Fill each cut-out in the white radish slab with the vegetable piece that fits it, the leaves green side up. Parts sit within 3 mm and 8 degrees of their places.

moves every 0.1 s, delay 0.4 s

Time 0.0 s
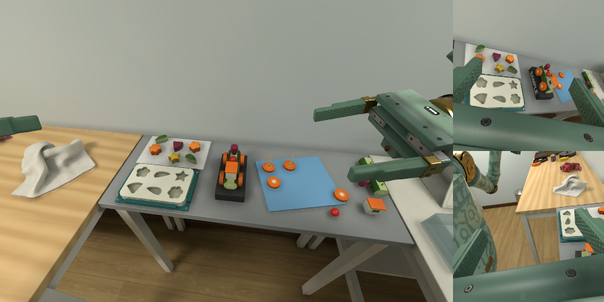C544 R537544300402520497496499600110e615584256 L420546312551536578586469458110e377586231

hold
R500496499e505492498 L500496499
R500489499e511478494 L500489499e498487496
R500481498e513466491 L500481498e497478493
R500477498501500500500e511463491 L500476498e496473493
R500477499e509464493 L500477499e496473495
R500481501e507469493 L500481501e498477495
R501489501499500500500e505478495 L500489502e499485496
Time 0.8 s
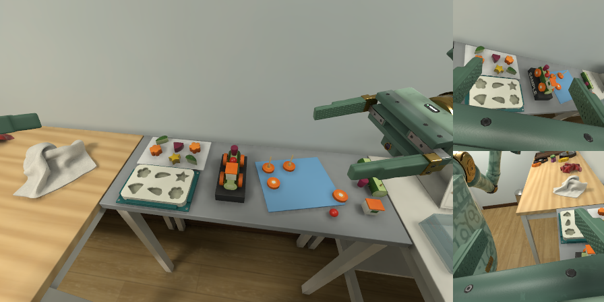C544 R537544302402520497496499600110e619581256 L420545314551536578586469458110e377586232

Re504489497 Le499494497
R500500500
hold
hold
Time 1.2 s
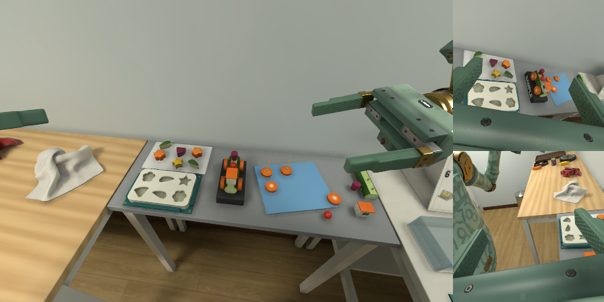C544 R538545304402520496496499600110e622575256 L420547317551536578586469458110e376584232

hold
hold
L502498500501501499500
L506496501502503498500
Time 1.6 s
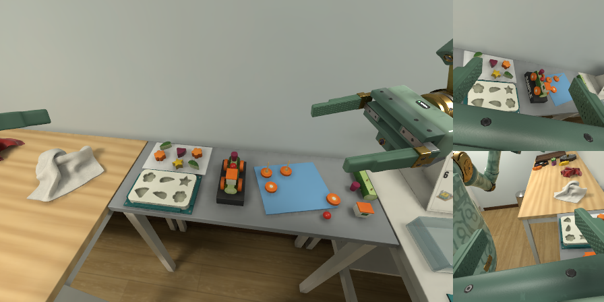C544 R538545304402520497496499600110e622574255 L420546317551536578586469458110e375583232

L510493502504506496500
L514489503506508494500e503504505
L517486504508510492500e503504506
L520482503510512490500e504506508
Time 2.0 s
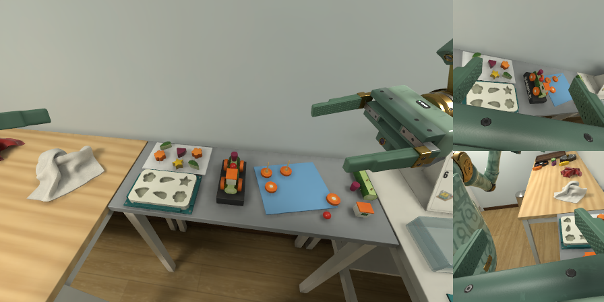C544 R538545304402520497496499600110e622574255 L422545317554533577584468455110e376584233

L521477503512513486500e506509511
L521471504513513483500e507509514
L519466504514512480500e509510516
L515462505514511477500e510510517
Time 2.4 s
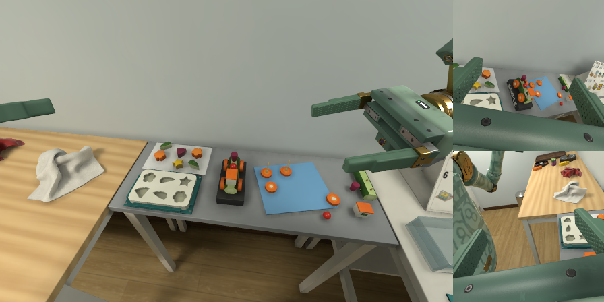C544 R538545304402520497496499600110e622574255 L429540318567519572573466441110e377586236

L509460508514509473500e511510519
L502460513512507470500e512510521
L495462519508505467500e514510523
L490466526504502466500e515509525
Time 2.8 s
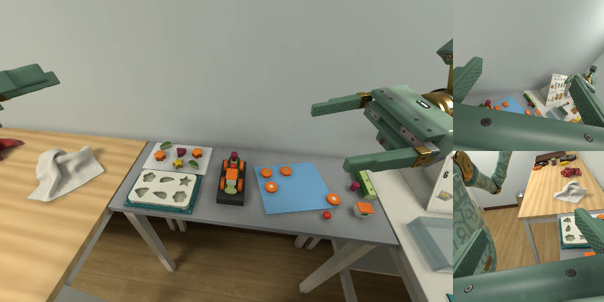C544 R538545304402520497496499600110e622574255 L437526321579485559550462423110e380589243

L486475536499499466500e515508527
L485487547493496467500e516506528
L489501557486494469500e517503528
L497516564479494474500e517501529
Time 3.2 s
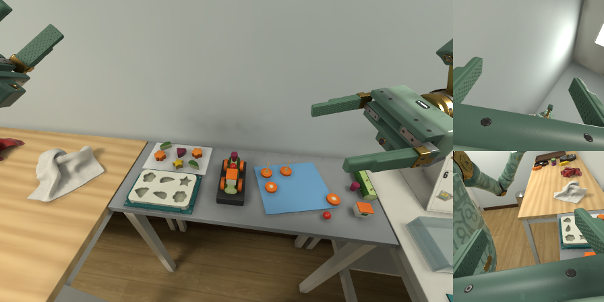C544 R538545304402520497496499600110e622574255 L436510329567444549525455414110e385592253

L510533569472494481500e517499529
L523548569467495487500e516496529
L537563563463497495500e515493529
L546572552461498504500e514491527
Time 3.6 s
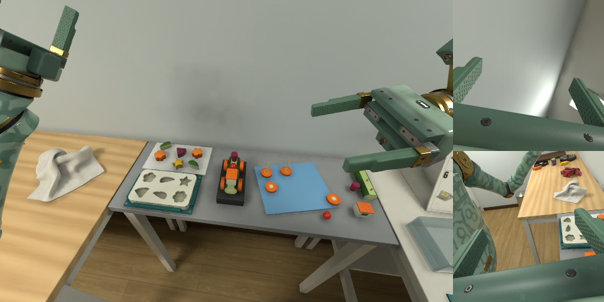C544 R538545304402520497496499600110e622574255 L432510352535432564506433426110e392594265

L547576537462498512500e512489525
L539574522465498519500e509488521
L527570509469498524500e506489517
L515563500472499527500e504490514
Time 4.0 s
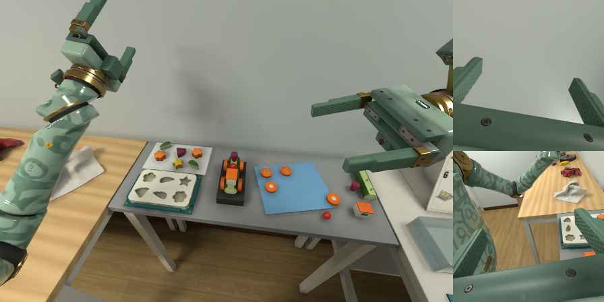C544 R538545304402520497496499600110e622574255 L446535379525469592502405468110e399591278

L506556493475500529500e504491512
L501549489478501529500e504491511
L497543486479503529500e504491511
L494537484481504529500
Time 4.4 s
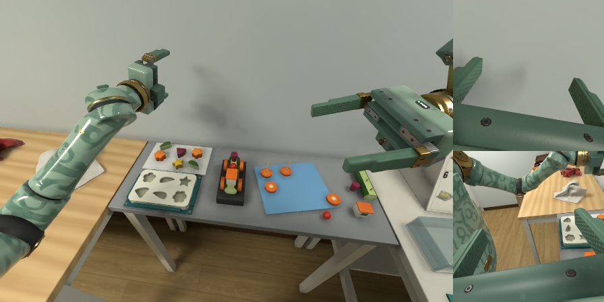C544 R538545304402520497496499600110e622574255 L458567384521526594539409517110e403587285

L492531483483505527500
L491525483484506526500
L490519484486506524500
L490515486488506521500
